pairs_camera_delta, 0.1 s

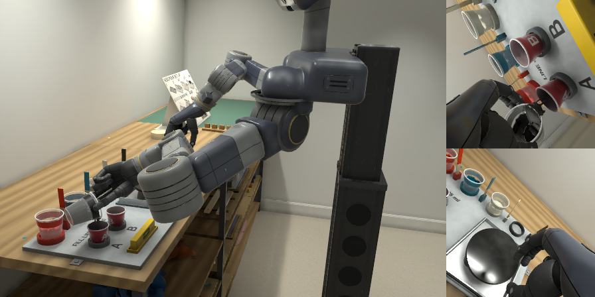R -124 -6 1265, -4 96 29, -99 -8 11, 33, tips 15 23 125, 24 71 126, 7 70 125, -10 40 66, -21 39 59. L -304 134 979, -65 55 -52, 57 -9 -82, 51, tips 16 -13 124, 23 -79 125, 7 -79 125, -10 -43 56, -22 -42 51. Base. Camera 538, 4 -96 -29

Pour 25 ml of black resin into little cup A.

R: position x=+0 y=+0 z=+0 grip=+1 thumb thumb_x=+0 thumb_y=+0 thumb_z=+0 index index_x=+0 index_y=+0 index_z=+0 middle middle_x=+0 middle_y=+0 middle_z=+0 ring ring_x=+0 ring_y=+0 ring_z=+0 little little_x=+0 little_y=+0 little_z=+0 | L: position x=-3 y=+3 z=-3 rotation rx=+5.6 ry=+2.1 rz=-6.2 grip=-15 thumb thumb_x=+0 thumb_y=-12 thumb_z=-1 index index_x=-1 index_y=+5 index_z=+0 middle middle_x=+0 middle_y=+6 middle_z=-1 ring ring_x=+0 ring_y=+0 ring_z=-1 little little_x=+1 little_y=+1 little_z=+1 | base forward=+0 left=+0 turn_left=+0.0
